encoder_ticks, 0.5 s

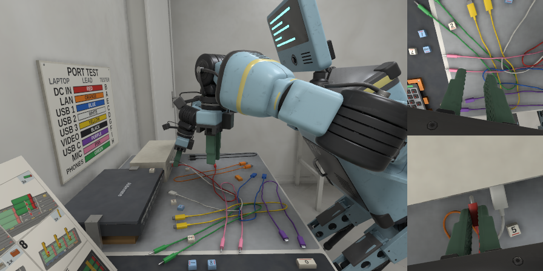R joints 132 18 -100 76 -97 74 -119, 661 -80 56, 32 1 -95, 0 -100 -1, 10. L joints 144 49 -87 99 105 -104 32, 514 267 204, 4 -1 -100, -35 -94 -1, 25. Torso joints 302. Base. Camera 524 805 398, 2 -97 -25, -100 -2 -3
3548,2249,911,2916,946,2895,691,10,3683,2608,1063,3178,3242,861,2411,25,302,0,0,2048

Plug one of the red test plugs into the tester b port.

3541,2235,913,2877,946,2888,667,0,3682,2607,1062,3176,3241,862,2410,25,302,0,0,2048
